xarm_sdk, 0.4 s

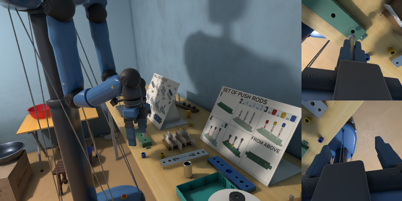R 341 -340 197, 0 0 -100, -22 -98 0, 94. L 316 -60 108, 0 0 -100, 82 -58 0, 11. Base. Camera 496 -1072 573, -12 94 -31, 99 9 -10
right.set_servo_cartesian([340.6, -340.1, 196.7, 179.8, 0.1, -12.5])
right.set_gripper_position(850)
left.set_servo_cartesian([316.0, -60.0, 107.8, 179.9, 0.1, 54.7])
left.set_gripper_position(98)
base.move(0.0, 0.0, 0.0)

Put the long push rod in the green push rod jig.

right.set_servo_cartesian([340.8, -340.1, 196.7, 179.8, 0.1, -12.5])
left.set_servo_cartesian([319.4, -59.3, 96.0, 179.9, 0.1, 54.7])
left.set_gripper_position(1)
base.move(-0.1, 0.0, 0.0)
